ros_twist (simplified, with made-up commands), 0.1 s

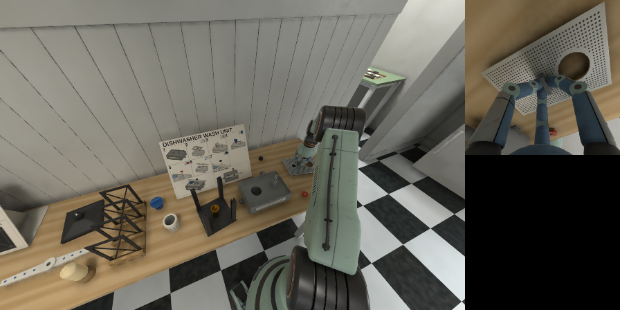R 370 -491 32, 0 -1 -100, -98 -21 0, 2, tips 0 -6 145, 12 8 146, -6 2 145. Base. Camera 42 169 724, 61 -35 -71, -50 -86 0

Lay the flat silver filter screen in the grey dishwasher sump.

twist: {linear: {x: 0.000, y: 0.000, z: 0.110}, angular: {x: 0.00, y: 0.00, z: 0.00}}
gripper: {position: 0.015}
thumb: {thumb_x: 0.000, thumb_y: 0.000, thumb_z: 0.000}
index: {index_x: 0.000, index_y: 0.000, index_z: 0.000}
middle: {middle_x: 0.000, middle_y: 0.000, middle_z: 0.000}
cmd_vel: {linear: {x: 0.000, y: 0.000}, angular: {z: 0.00}}
